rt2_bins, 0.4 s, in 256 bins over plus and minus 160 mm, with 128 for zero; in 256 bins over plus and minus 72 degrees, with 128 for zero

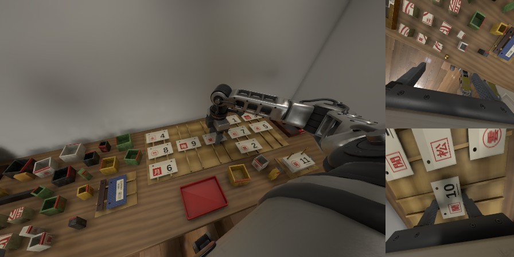R 411 -337 25, 0 0 -100, -97 24 0, 57. L 300 312 154, 0 0 -100, 0 -100 0, 110. Base. Head -31 45. Camera 110 -42 485, 60 -36 -71, -52 -86 0

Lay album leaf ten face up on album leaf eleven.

0 127 127 147 128 128 128 129 128 128 128 128 128 128 0 128 128 128 128 128
